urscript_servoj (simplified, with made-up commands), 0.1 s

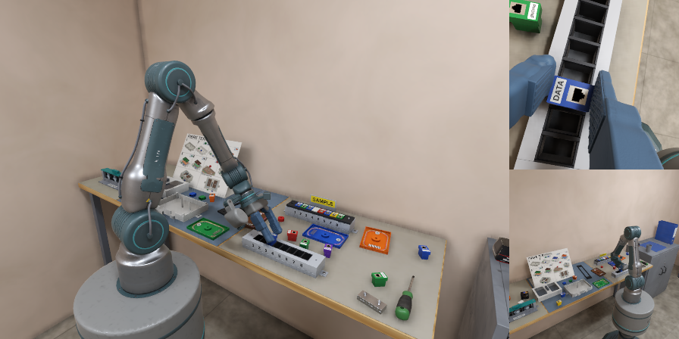R joints 28 13 140 -68 41 -42, 285 -308 71, -18 -60 -78, -96 29 -1, 36. Torso joints 119. Base. Camera -509 -547 597, 89 33 -32, 35 -94 0
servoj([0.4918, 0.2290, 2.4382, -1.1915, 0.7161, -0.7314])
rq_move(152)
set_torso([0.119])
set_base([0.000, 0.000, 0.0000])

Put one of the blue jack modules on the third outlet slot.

servoj([0.4908, 0.2411, 2.4384, -1.2006, 0.7122, -0.7163])
rq_move(255)
